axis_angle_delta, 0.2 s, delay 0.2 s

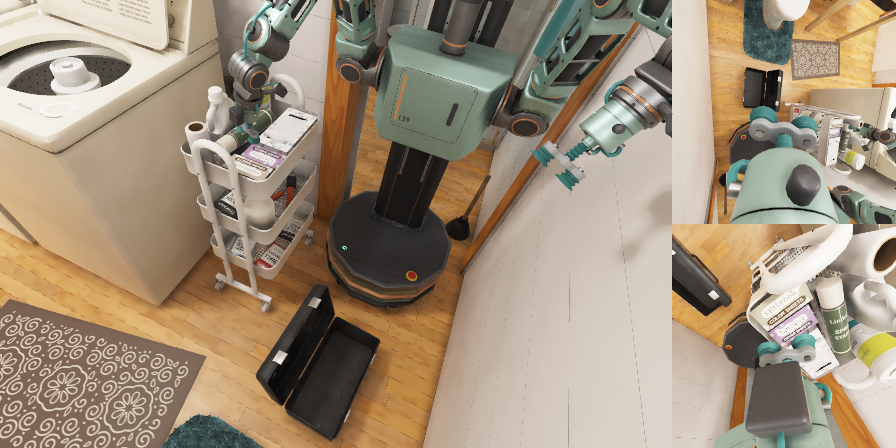R 405 -410 901, -5 -15 -99, -34 -93 16, 40. L 563 223 1186, 33 -41 -85, -19 -91 37, 40. Camera 1037 71 1493, -60 -19 -77, -41 91 9

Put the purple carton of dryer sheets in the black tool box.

right position: -5.4 0.9 -2.5; rotation: 0.30 0.17 0.94 17.1
left position: 0.0 0.0 0.0
